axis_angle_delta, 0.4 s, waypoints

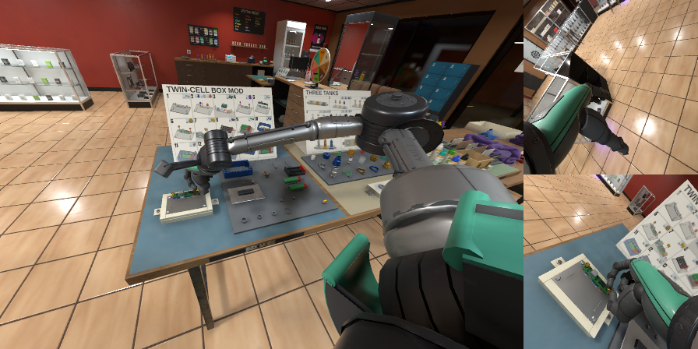R 535 -194 37, 6 1 -100, 100 -4 6, 0, tips 11 37 106, 24 54 108, 7 44 73, -10 41 65, -21 40 59. L 477 360 298, 0 0 -100, -85 -53 0, 96, tips 15 12 123, 21 -106 124, 4 -106 125, -13 -107 122, -28 -104 102. Base. Head -40 30. Camera 130 -58 400, 59 -56 -58, -64 -76 9

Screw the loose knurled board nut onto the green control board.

right position: 0.0 0.0 -0.1; thumb: 0.7 0.3 -0.2; index: -0.4 -0.3 -0.2; middle: 0.0 0.0 -0.1; ring: 0.0 0.0 -0.1; little: 0.0 0.0 0.0
left position: 0.0 0.0 0.0
